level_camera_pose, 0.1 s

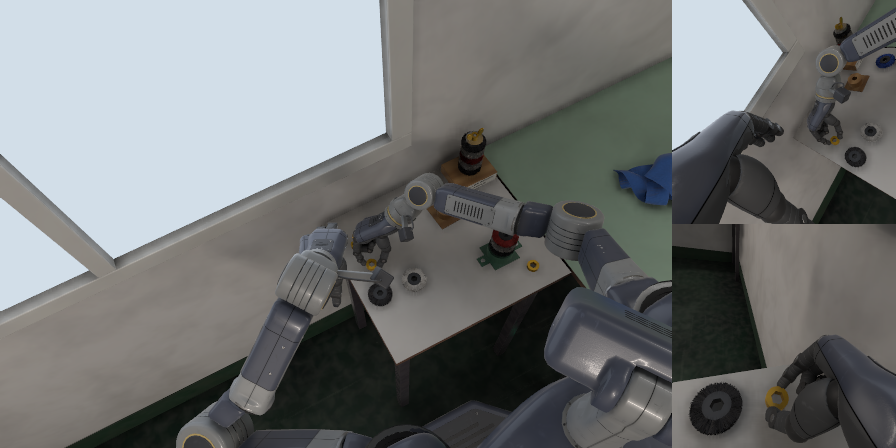R -51 1207 556, -6 93 -36, -99 0 16, 13, tips 15 25 124, 15 62 125, 6 44 70, -10 40 62, -21 39 56. L -95 909 407, 0 100 0, -7 0 -100, 96, tips 15 12 123, 21 -106 124, 4 -106 125, -13 -107 122, -28 -104 102. Base. Camera 1247, -10 87 48, 99 11 0
R487802389494593464401500516013t500500500i500500500m500500500r500500500l500500500 L476727352500600500493500400096t500500500i500500500m500500500r500500500l500500500 B500500500

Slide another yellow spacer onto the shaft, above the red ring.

R495791390491593463403500524000t501508498i501493498m500500497r500500497l500500498
